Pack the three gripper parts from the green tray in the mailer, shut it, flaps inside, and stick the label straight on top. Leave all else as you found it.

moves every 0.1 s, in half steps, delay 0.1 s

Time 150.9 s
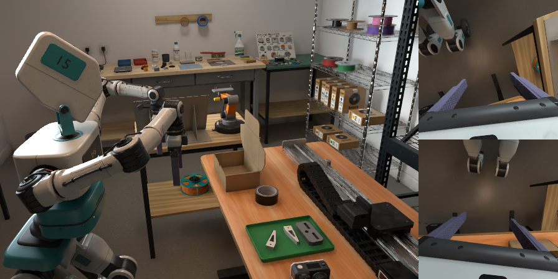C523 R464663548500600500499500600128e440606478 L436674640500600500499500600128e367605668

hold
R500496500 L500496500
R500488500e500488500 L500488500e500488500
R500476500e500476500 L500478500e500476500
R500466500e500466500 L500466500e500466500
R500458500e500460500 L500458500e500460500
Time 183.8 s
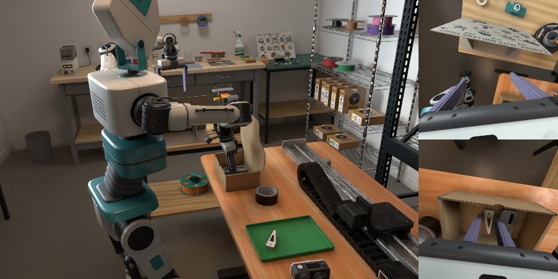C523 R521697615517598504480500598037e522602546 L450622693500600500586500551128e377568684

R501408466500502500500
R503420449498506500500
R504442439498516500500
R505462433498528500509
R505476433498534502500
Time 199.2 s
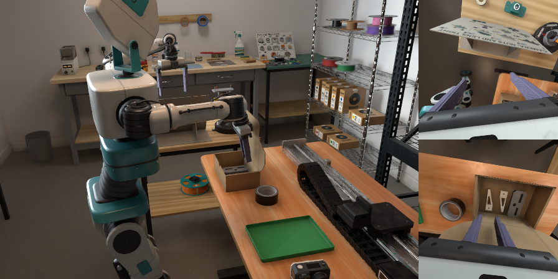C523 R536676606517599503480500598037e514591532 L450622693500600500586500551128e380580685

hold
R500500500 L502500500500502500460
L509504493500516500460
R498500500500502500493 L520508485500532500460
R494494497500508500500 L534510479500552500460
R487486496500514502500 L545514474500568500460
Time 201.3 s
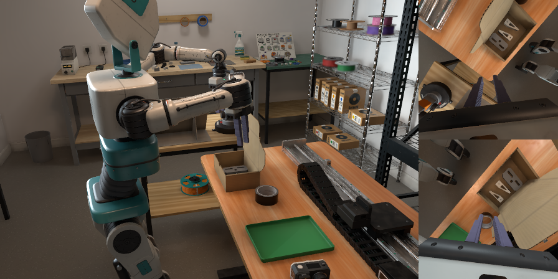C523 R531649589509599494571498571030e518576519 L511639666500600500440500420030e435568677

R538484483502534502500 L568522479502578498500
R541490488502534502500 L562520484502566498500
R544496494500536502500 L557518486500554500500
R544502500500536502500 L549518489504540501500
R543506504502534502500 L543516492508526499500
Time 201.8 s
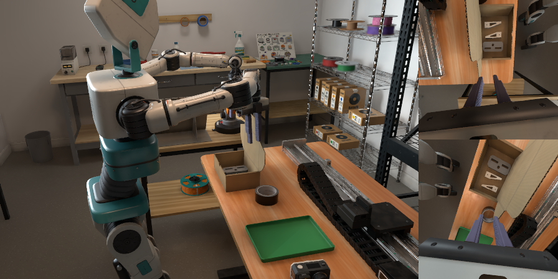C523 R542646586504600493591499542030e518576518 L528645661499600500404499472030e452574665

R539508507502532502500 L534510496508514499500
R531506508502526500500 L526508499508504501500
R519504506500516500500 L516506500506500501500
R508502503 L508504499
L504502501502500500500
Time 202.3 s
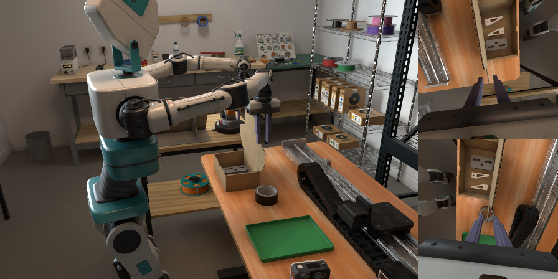C523 R550648587501600493598501520030e517579524 L536648660498600506402499481030e461577656

R500500500500500498500
L500500500
hold
R500502500 L500502500
R500514500 L500512502
R500528500 L499526504
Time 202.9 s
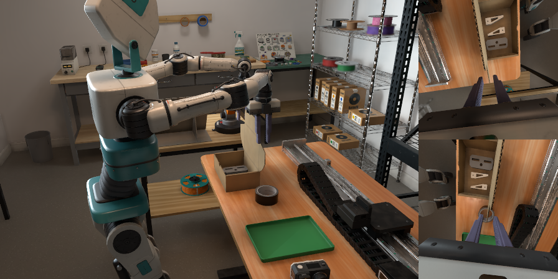C523 R551648587501600493598500520030e517579524 L536648660498600507402500481030e462577655

R500540498 L499540504
R500544498 L501544504
R502536498 L500536502
R502524498 L500524502
R500510500 L498512502
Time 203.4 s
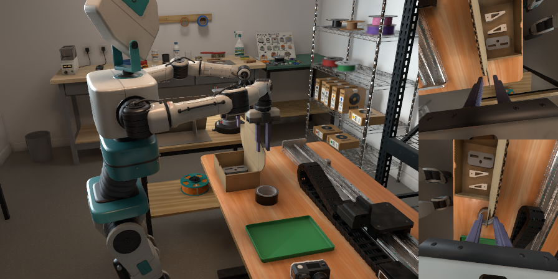C523 R551658587501600493598500520030e517584524 L536657661498600507402500481030e462582656

L500504500
R500500500
R500500500500500500470 L500500500500500500470
hold
hold
hold
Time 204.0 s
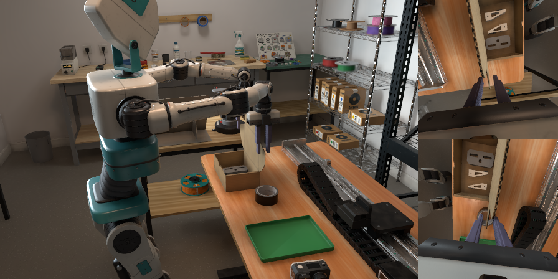C523 R551659587501600493598500520030e517584524 L536659661498600507402500481030e462583656

hold
hold
R500500500500502500500
R496500499500508500500 L498500498500492500500
R494500499502516500500 L494500497500482498500
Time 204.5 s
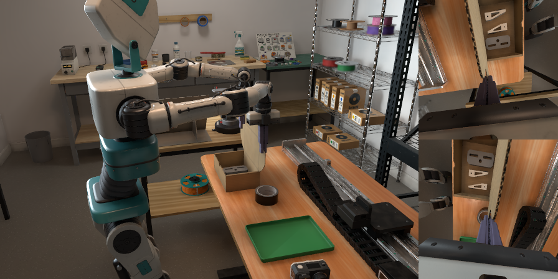C523 R551659587501600493598500519002e517584524 L536659661498600507402500481002e462583656

R490502499502526498500 L489500495500474498500e491490511
R486502500502534498500 L487500496500468500500e493490507
R484502500502538500500 L485500494500464500500e491490509
R484502502502538500500 L485500492500462498500
R484502504502538498500 L485502492500462498500
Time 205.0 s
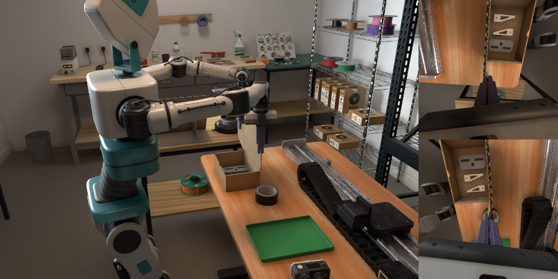C523 R547659586501600493600499493002e518584522 L533659660498600507410501456002e460581659

R482502504502538498500 L487502492500462498500
R482504504504536497500 L487502490500462498500
R482504504504536497500 L487502490499462496500
R483504506503536496500 L484502488499464496500
R483504508503536496500 L486504488497464496500
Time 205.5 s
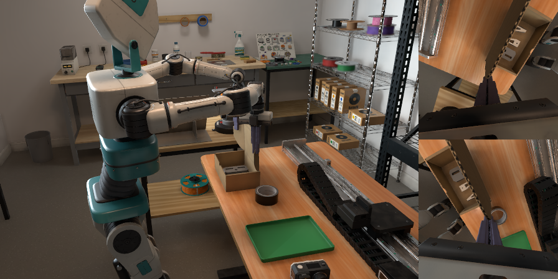C523 R543659587502600494591496459002e518583520 L529660658500600506431504427002e456579663

R483506508503538496500 L486504488497462496500
R483506508505538495500e501492496 L488504485497462494500
R483506510505536495500e499490496 L488504485497464494500
R485506510505536495500 L488504485497464494500e485490510
R485508510507536495500 L488506485497464492500
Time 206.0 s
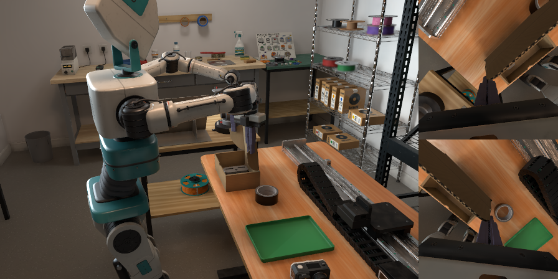C523 R538660589505600497571494429002e519581519 L525660654504600505461506408002e451577667

R485508510507534493500 L490506485497464492500
R485508512507534493500 L490506485495464491500
R485508512509536493500 L492506485495464491500
R485510512509536493500 L492506485495464491500
R487510512509534493500 L492508485495466491500
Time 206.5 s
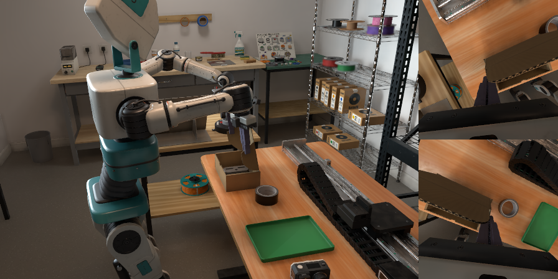C523 R534662592512599501542495409002e519579518 L522662650512599504495505400002e446575671

R487510512511532492500 L492508485492466489500
R485512510511530489500 L490510485494468487500
R483518506510522483500 L487514490497478480500
R478522501509512475500 L481520494501488476500e461496523
R475528495506504471500 L477524495504496471500
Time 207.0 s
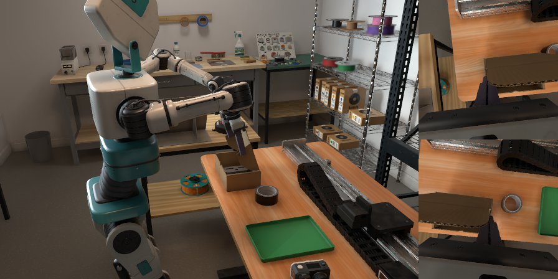C523 R530664595526596505515502401002e518578519 L520665646526596505524499403002e439574676

R477530493506500467500 L475528495508500469500
R477534493503496465500 L477532497508502469500e454550530
R481534494503496465500 L482532498508504469500e453564528
R483532494502496469500 L484528500508504473500e462554519
R487526494501496476500 L488522500507504477500
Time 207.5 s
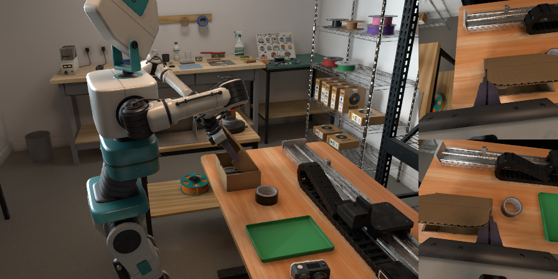C523 R524672593555583511516503401002e516578527 L514672645556582511523497403002e426583683

R492518497500498484500 L494514499504502487500
L498504500501502496500e490518501
R500504500500500500500
L500500498500500500500
hold
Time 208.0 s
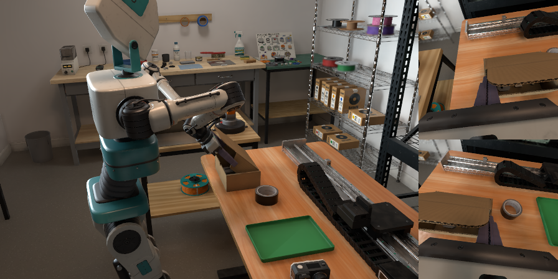C523 R522675593565575513518501402002e513582533 L512675645566574513520499402002e422591685

R500504500500500500500
hold
hold
L502500500500500502512
hold
L500500500
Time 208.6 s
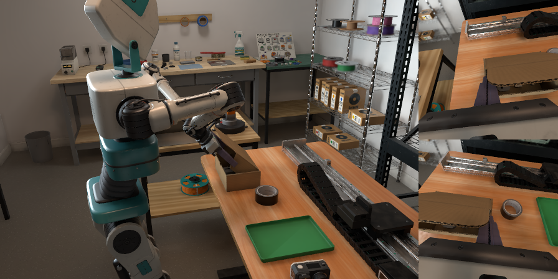C523 R522675593566574513518502402002e513582533 L512675645566574513521499402002e422592685

hold
hold
hold
L498500500
L494492499
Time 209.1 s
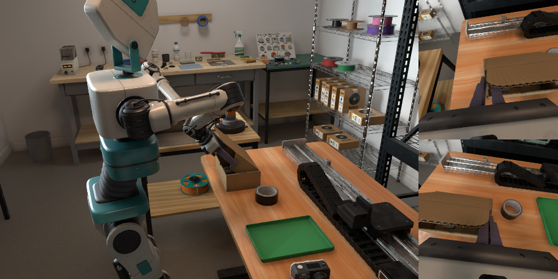C523 R522675593566574513518501402002e513582534 L512675645566574513521499402014e422591685

L486482500
L478472501
L474464505498504500500
L478464529492510503500
L483470555484516504500e397484512
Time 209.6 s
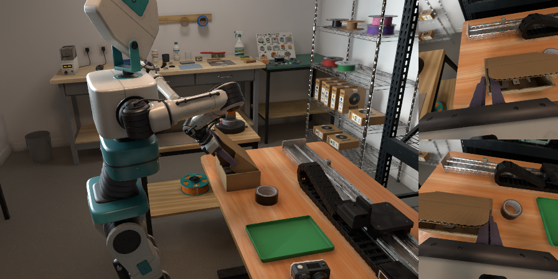C523 R522675593566574513518501402002e513582534 L507669645566574512519499402014e415589687

L502470558482520502500
L521466550484520502500
L535464536484520504540e496484499
L556466513480522505540e526500501
L573472486478526503540e560512498
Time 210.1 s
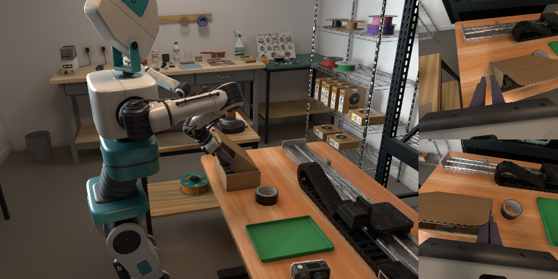C523 R522675593566574513518501402002e513583534 L509660658563577490503484401014e399584688

L577490457476528503540e580518493
L572506436476528503540
L565518425476528503540
L556530420476528503540
L550538419476526503533
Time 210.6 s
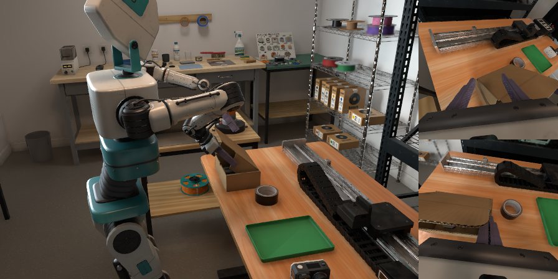C523 R522675593566574513518501402002e513582534 L529658646553573457479462410089e421591685

L544544420478526501500
L536548421478526501500
L529548428480522503500
L517538449488514502500
L504530471496506501500
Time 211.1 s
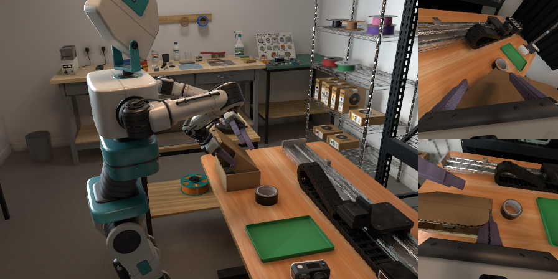C523 R522675593566574513518501402002e513582534 L540670624537562430460443428122e443608672

L498524484
L496520488
L497514492
L497510496500500500500
hold
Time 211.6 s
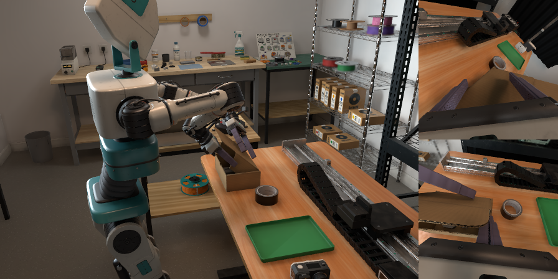C523 R522675593566574513518501402002e513582534 L540677619535560428458442431122e446612668

hold
R502502500500500502512
hold
hold
hold
R502500500
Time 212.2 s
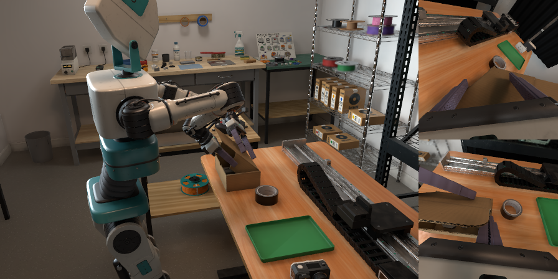C523 R522676593566574513518501402012e513582534 L540677618535560428458442431122e446612668

R496492501
R490484499
R481476496
R475468495502500502500
R477470493507502507500
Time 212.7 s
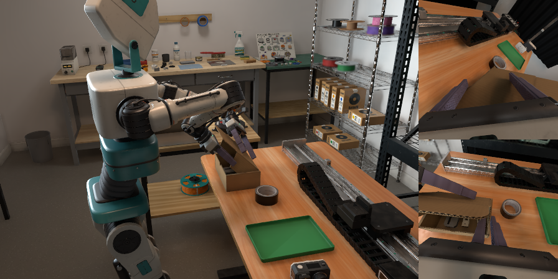C523 R520672592565574513518502402014e513581533 L540677619535560428458442431122e446612668

R483476492512502515500
R490486489519500520500e522482439
R494492487523500523500
R496494486526500525500
R496494486526500527516
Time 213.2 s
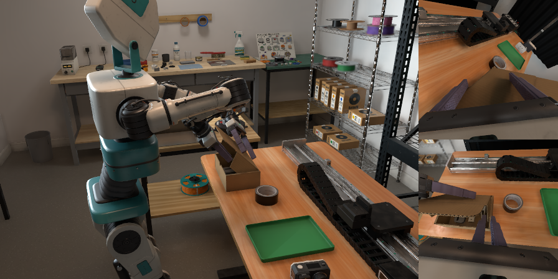C523 R516667590554580524516518403014e518576520 L540677619535560428458441431122e446612668

R496494486526500527500
R496492486526500525500
R496492488526500525500e501512405
R496492488526500527500e494510408
R496490488526500527500
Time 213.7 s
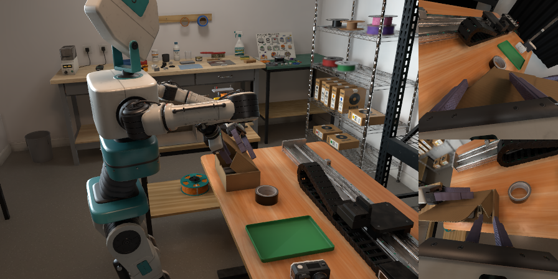C523 R515665586534583544508545411030e521580493 L540677619535560428458442431122e446612668

R496490488526500525500
R497490490526500525500
R495490491526500527500
R495488491526500527500e476508441
R495488493526500525500e479496450
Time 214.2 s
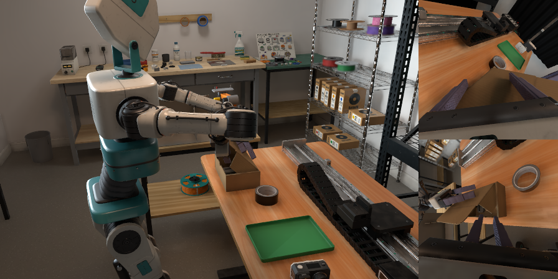C523 R513662583514575564494566425030e516585470 L540677619535560428458441431122e446612668

R495488495526500525500e481496464
R495488495526498527500e484488474
R492488497521498523500e496464497
R502488502516502514500e502462512
R504494503511502511500e494526483 Le500502500
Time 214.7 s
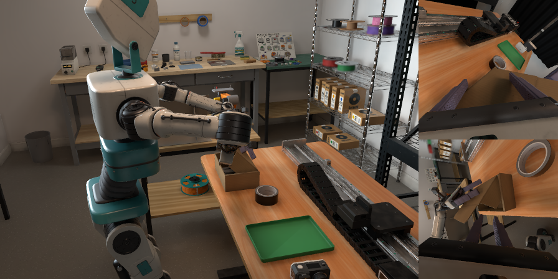C523 R512658581498559580476578442030e512581462 L540677619535560428458442431122e446612668

R502496500510500511500
R497492494512498513500
R496490497516498516500e468578460
R498486502523500521500e468576470
R500486502526500525500
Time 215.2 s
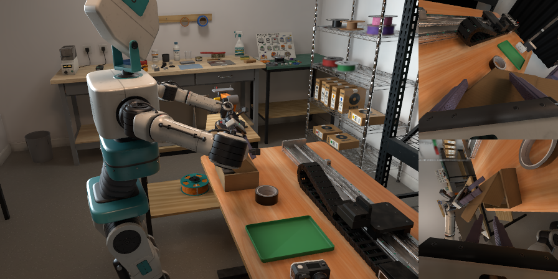C523 R512656581491549587466581451030e506596453 L540677618535560428458442431122e446612668

R501484504527500525500
R501484506527500525500
R503484508528500527500
R505486509528500527500
R505488509526502525500
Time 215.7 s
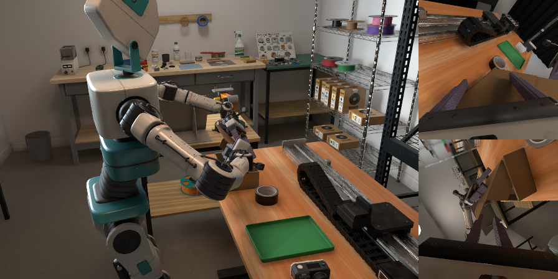C523 R513652582483523596447580471030e498615450 L540677619535560428458442431122e446612668

R505490507523502521500
R503492508519500518500
R503496506512500513500
R500498502
hold
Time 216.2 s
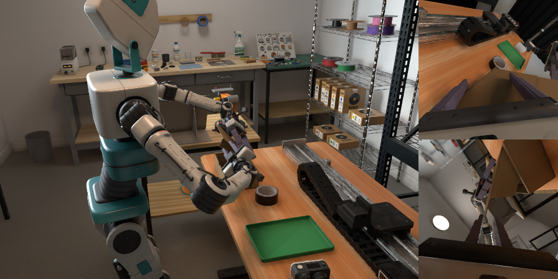C523 R514650584481501598432572486030e495626454 L540677619535560428458442431122e446612668

R498500500500500500500
hold
hold
R498494516499502506500
R497488535498504512500
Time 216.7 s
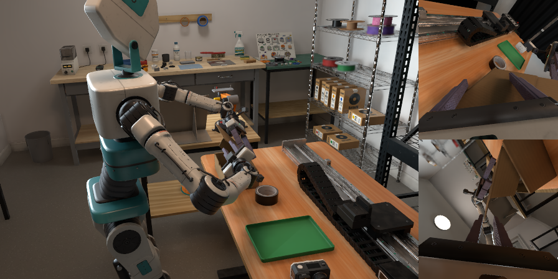C523 R514650584482500598431572487030e495627454 L540677619535560428458442431122e446612668

R494488547499504510500
R495492551
R493498541498502502500
R496500527
R498500512
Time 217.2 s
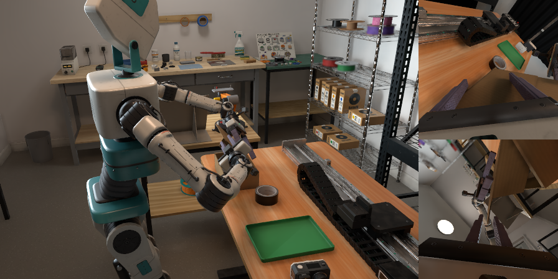C523 R512647596484500599426567488030e498629461 L540677619535560428458442431122e446612668

hold
hold
R500500500500500500470
hold
hold
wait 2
